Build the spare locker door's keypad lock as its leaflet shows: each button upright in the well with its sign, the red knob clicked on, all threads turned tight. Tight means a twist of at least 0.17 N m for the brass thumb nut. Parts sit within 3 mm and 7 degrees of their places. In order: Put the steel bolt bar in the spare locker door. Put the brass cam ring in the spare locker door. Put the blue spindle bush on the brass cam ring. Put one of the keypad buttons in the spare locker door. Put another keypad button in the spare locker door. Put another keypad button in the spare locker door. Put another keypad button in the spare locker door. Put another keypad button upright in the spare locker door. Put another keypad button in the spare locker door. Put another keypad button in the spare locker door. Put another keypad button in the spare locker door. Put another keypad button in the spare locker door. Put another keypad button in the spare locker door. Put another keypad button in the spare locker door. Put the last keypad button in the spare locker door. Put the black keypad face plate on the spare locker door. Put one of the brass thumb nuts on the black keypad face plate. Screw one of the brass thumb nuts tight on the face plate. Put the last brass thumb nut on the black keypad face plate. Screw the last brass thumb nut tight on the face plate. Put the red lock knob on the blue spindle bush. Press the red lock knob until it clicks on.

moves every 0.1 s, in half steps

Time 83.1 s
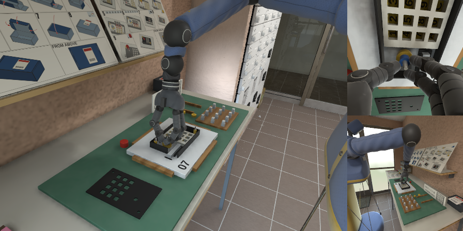C529 R499619423497597476588491453011t500480677i515517678m485508677e578492508

hold
Rt500502499i500498499
Rt500499500i500499500
Rt500498500i500501500m500502500
Rt500497500i500503500m500503500
Rt500497500i500503500m500504500
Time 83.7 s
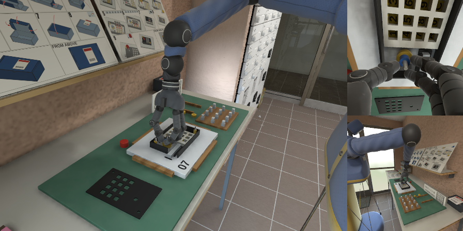C529 R499619423497597476588491453014t500478677i515519678m485510677e578492508

hold
Rt500501500i500499500m500508501
Ri500499500m500508501
hold
hold
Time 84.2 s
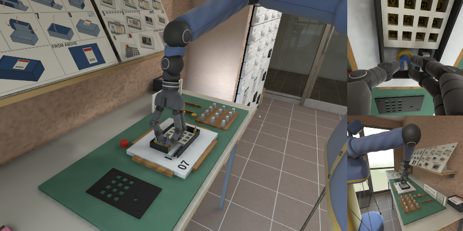C529 R499619423497597476588491453019t500478677i515520678m485518678e578492508

R502482499
R504464501500502500500t500502499
R513438513501512496500t500505498i500497499m500498499
R526422531504526493500t500501500i500499500m500501500e550458514
R548432559507546489500t500503499i500498499m500498499e575462522
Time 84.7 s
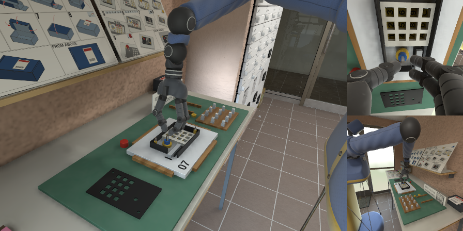C529 R502607427497597477582490444015t500481676i515518678m485519677e585485509

R563454581510562486500t500504499i500497499m500496499e590478528
R573470591510570484500t500500501i500500501m500500501e596490529
R574478596510572484500t500498501i500501501m500501501e595498525
R574482596510572486500e598502521
R574482596511574488500e599506517
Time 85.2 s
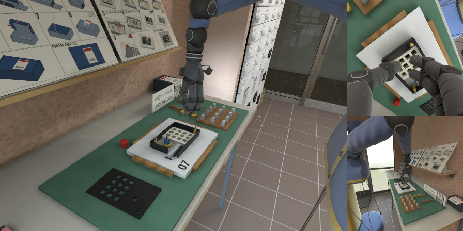C529 R521599452498599487531488406015t500480677i515518678m485518678e612482517

R574482594513574489500e595506514
R571482589513572491500e592510512
R561486578510562492500e579508506
R552490566510552494500
R543496553509544496500
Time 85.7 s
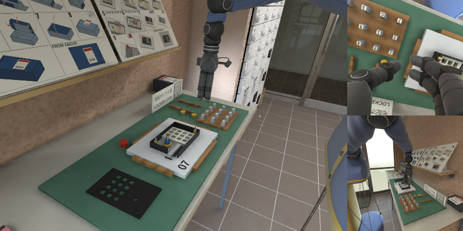C529 R539595476499600496470496405016t500480677i515518678m485518678e636484519

R535500543507534496500
R524506530505524497500
R515510516504514499500
R507506504
R502500499
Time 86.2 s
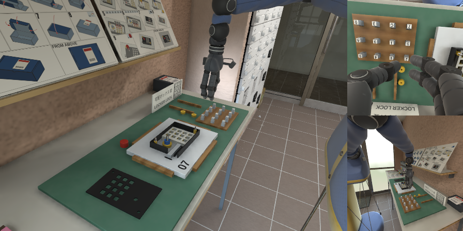C529 R545597483500600500452500413016t500480677i515518678m485518678e642487520

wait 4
R500496498
hold
R499496498
hold
hold
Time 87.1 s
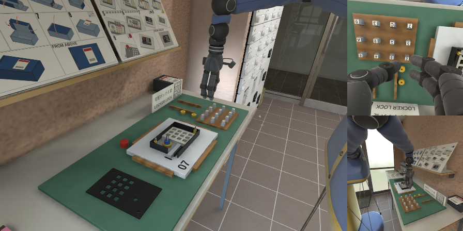C529 R544597484500600500452500412016t500480677i515518678m485518678e642487520

R508504502500510502500
R515514506499520504500
R528528513498534508500e556526499
R537538517498546510500
R539544519495552511500
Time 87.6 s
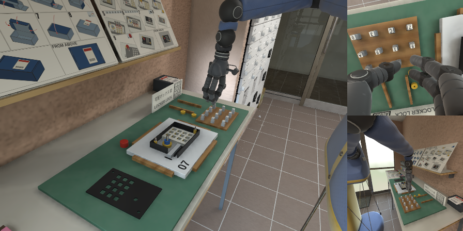C529 R551604487494600499428495430016t500480677i515518678m485518678e653492520

R537548519495550511500
R532546514496542509500
R522540509496530507500
R511530505499516504500
R504518499500506502500
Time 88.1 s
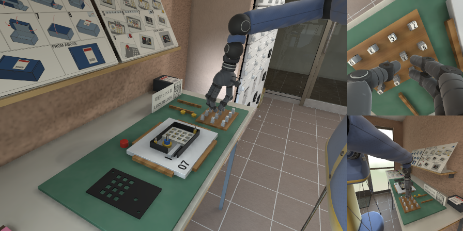C529 R556616491488599498412488454016t500480677i515518678m485518678e667501518

R501506496
R501500496
hold
hold
R502508499i500499500
R502518499500498500500t500503499i500497499m500498499
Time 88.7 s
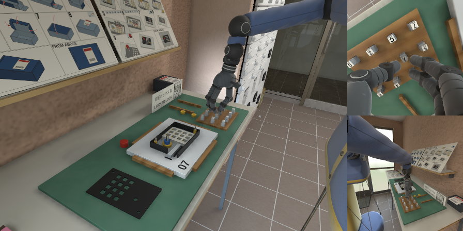C529 R557618491487599498412488454016t500480677i515518678m485518678e667502518

R500520498t500502500i500499500m500498500
R500516500t500503499i500498499
R500508498m500499500
Rt500499500i500500501
Rt500499501i500501501
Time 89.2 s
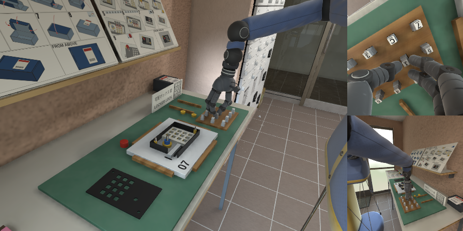C529 R557622491487599498412488454012t500482676i515517678m485517678e667503518

Rt500502501i500497501m500497501
Rt500504501i500494500m500496501
Rt500505500m500495500
Rt500506500i500494500m500494500
Rt500500499i500499499m500494499
